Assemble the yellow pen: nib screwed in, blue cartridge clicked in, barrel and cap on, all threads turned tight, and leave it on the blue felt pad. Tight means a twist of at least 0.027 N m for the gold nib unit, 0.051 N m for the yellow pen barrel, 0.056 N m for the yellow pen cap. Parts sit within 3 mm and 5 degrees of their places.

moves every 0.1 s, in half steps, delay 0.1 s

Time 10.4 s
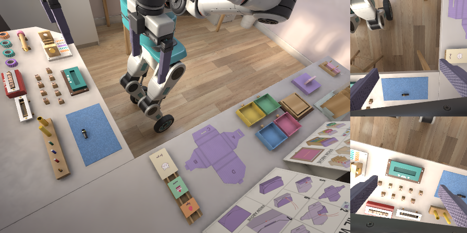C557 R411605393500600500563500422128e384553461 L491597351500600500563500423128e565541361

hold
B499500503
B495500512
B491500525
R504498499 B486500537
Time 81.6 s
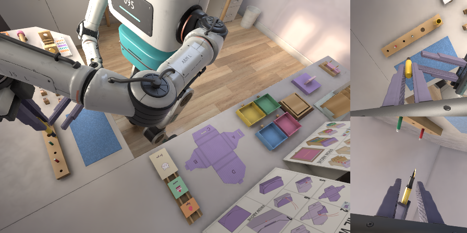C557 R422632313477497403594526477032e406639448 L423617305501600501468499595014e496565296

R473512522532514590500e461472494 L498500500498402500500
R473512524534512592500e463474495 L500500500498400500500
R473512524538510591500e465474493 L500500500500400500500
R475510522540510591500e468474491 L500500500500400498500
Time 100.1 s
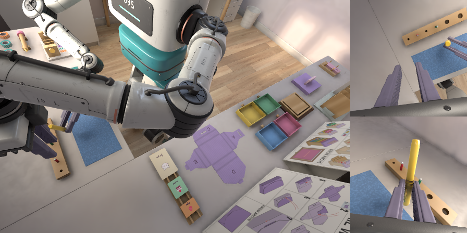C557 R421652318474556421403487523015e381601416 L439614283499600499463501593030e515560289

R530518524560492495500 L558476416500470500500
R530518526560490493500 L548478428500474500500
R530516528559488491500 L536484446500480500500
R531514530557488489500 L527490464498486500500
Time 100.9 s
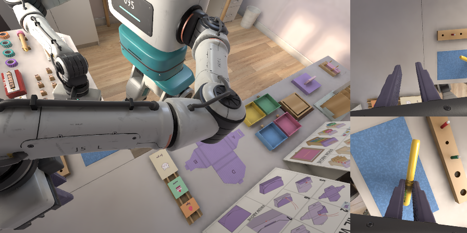C557 R434658329492599492401491492015e394587392 L454607262499600498440501580030e523559288

R519510519533492491500
R512514512521496495500
R507518507512498496500
R502520502
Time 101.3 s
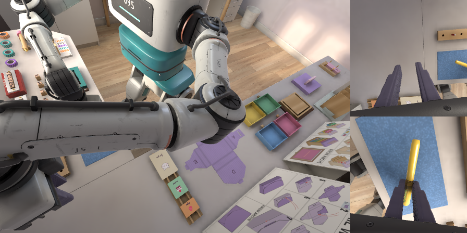C557 R438661332498599514401500486015e400588387 L454608262499600498440501580030e523559288

R500518500
R500516500
R500514500
R500510500
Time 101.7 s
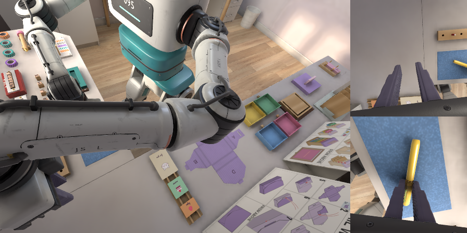C557 R438665333498599515401501486015e401590387 L454608262499600498440501580030e523559288

hold
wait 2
R500500500500500500524
hold
hold
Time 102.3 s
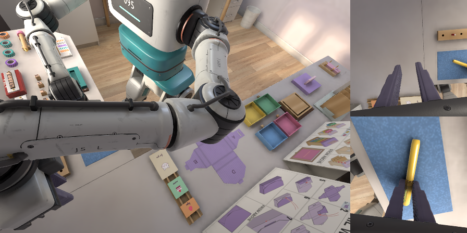C557 R438666333498599515401500486015e401591387 L454608262499600498440501580030e523559288

hold
hold
hold
R500498498
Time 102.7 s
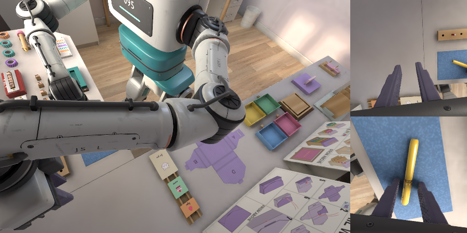C557 R438666333498599515401500486039e401591387 L454608262499600498440501580030e523559288

R500494498
R498484500
R498470500
R498454500
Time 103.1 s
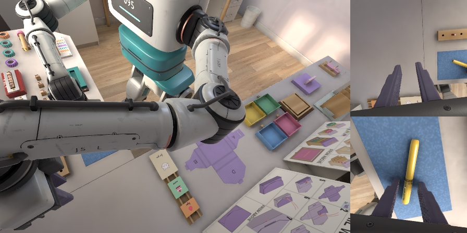C557 R438663332498599515401501485039e401589387 L454608262499600498440501580030e523559288

R500436500
R500422500
R500418500e497452492
R500430500
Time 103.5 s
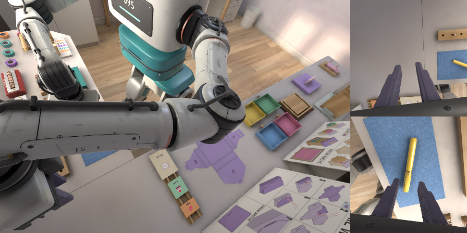C557 R438648332498599514401500486039e399581386 L454608262499600498440501580030e523559288

R502450500
R500472500502500502500
R500488500
hold
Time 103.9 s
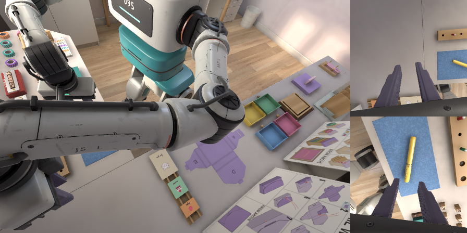C557 R438638332497599515401500486039e399576385 L454608262499600498440501580030e523559288

hold
hold
hold
hold
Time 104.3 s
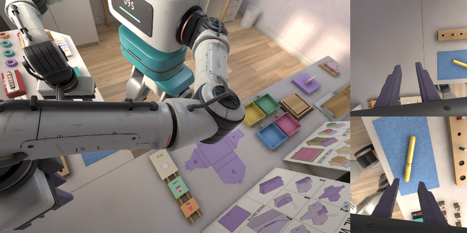C557 R438638332497599515401500486039e399576385 L454608262499600498440501580030e523559288

hold
hold
hold
hold
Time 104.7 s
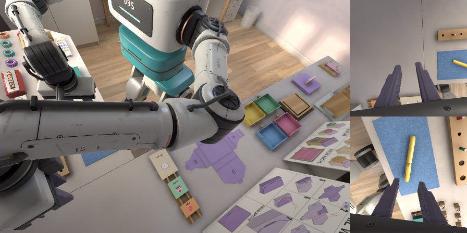C557 R438638332497599515401500486039e399577385 L454608262499600498440501580030e523559288

done
